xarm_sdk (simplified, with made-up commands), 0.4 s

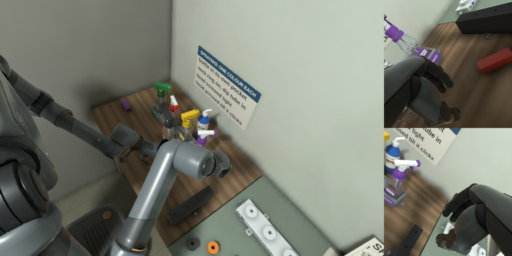R 496 -280 288, -1 0 -100, 100 0 -1, 33, tips 17 22 123, 26 72 124, 6 71 124, -15 71 121. L 425 -32 67, 0 0 -100, -84 54 0, 39, tips 17 -19 123, 26 -74 125, 6 -74 125, -15 -75 121. Base. Camera 198 -470 907, 45 46 -77, 78 -62 9
right.set_servo_cartesian([495.6, -280.4, 288.4, -179.7, -0.2, 90.0])
right.set_gripper_position(291)
right.move_thumb(16.9, 22.1, 123.3)
right.move_index(25.8, 71.6, 124.5)
right.move_middle(5.6, 71.3, 124.3)
right.move_ring(-14.8, 71.3, 121.3)
left.set_servo_cartesian([425.4, -31.6, 67.0, -180.0, 0.3, -122.4])
left.set_gripper_position(342)
left.move_thumb(16.6, -19.0, 123.5)
left.move_index(26.0, -74.0, 125.1)
left.move_middle(5.6, -74.3, 124.6)
left.move_ring(-15.1, -74.8, 120.9)
base.move(0.0, 0.0, 0.0)

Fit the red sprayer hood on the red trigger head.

right.set_servo_cartesian([495.0, -280.0, 288.6, -179.7, -0.2, 90.0])
right.move_thumb(17.0, 21.8, 123.3)
right.move_index(25.8, 71.7, 124.5)
right.move_middle(5.6, 71.0, 124.2)
right.move_ring(-14.9, 71.1, 121.2)
left.set_servo_cartesian([424.7, -31.4, 66.9, -180.0, 0.4, -122.4])
left.set_gripper_position(340)
left.move_thumb(16.3, -18.7, 123.5)
left.move_index(26.4, -74.0, 125.0)
left.move_ring(-15.5, -75.0, 120.8)
base.move(-1.6, 0.2, -12.0)
